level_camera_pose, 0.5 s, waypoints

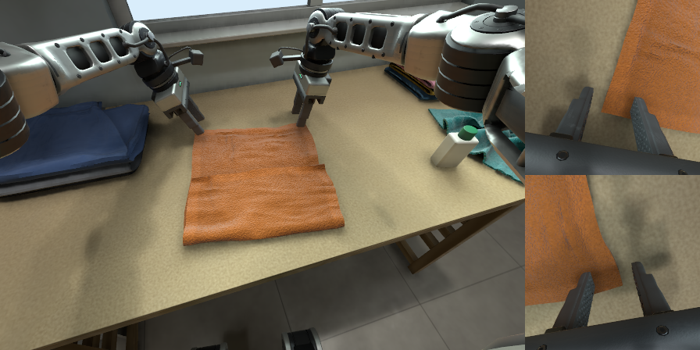R 94 379 518, -15 99 0, -15 -2 99, 43. L -160 377 486, 37 93 7, 14 2 -99, 43. Base. Head -8 50. Camera 413, 0 77 64, 100 0 0
R524595379485599500485498599043 L460594371537593507514502401043 B500500500 E500500

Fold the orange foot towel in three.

R524597379485599500485498599043 L460597371537593507514502401043
